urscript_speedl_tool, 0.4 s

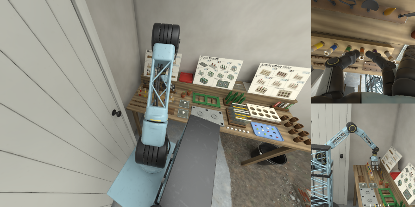R 66 731 864, -1 100 -1, 99 0 -17, 15, tips 0 -21 175, 30 120 161, 0 17 177, -30 124 158. Base. Head -63 49. Camera 873, 0 75 66, 100 0 0

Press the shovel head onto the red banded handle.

speedl(in_tool([0.045, 0.006, -0.011, 0.02, -0.03, -1.64]), a=5)
rq_move(228)
set_thumb([0.000, 0.000, 0.000])
set_index([0.000, 0.000, 0.000])
set_middle([0.000, 0.002, 0.001])
set_ring([0.000, 0.000, 0.000])
set_base([0.000, 0.000, 0.000])
set_head([0.00, 0.00])
